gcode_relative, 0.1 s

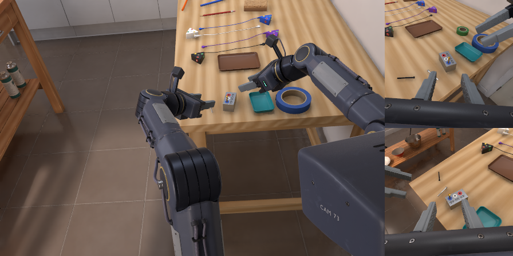R 665 -37 137, 57 55 -62, 68 -73 -2, 44. L 650 100 111, 55 -67 -50, -77 -63 1, 44. Camera -125 199 761, 72 -5 -70, -15 -98 -9

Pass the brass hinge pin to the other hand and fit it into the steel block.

M2
